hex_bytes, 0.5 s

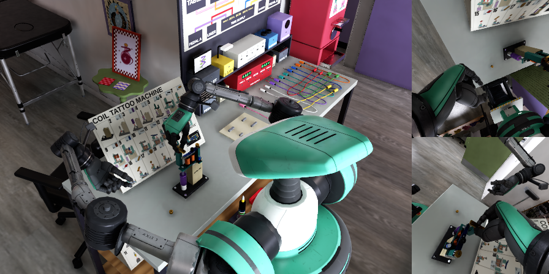R -94 854 950, -1 100 -8, -69 -6 -72, 0, tips 15 35 124, 16 57 125, 6 45 62, -10 43 56, -22 42 51. L -245 857 794, 93 26 -25, 20 -95 -23, 11, tips 15 -28 124, 15 -65 126, 7 -43 74, -10 -41 66, -21 -39 60. Base. Camera 1950, 0 65 76, 100 0 0

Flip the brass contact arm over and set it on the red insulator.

7FF80382B800800800FEB800800800800800800800800800800800800800800800800800800800800800E2C800800800800800800800800800800800800800800800800800800
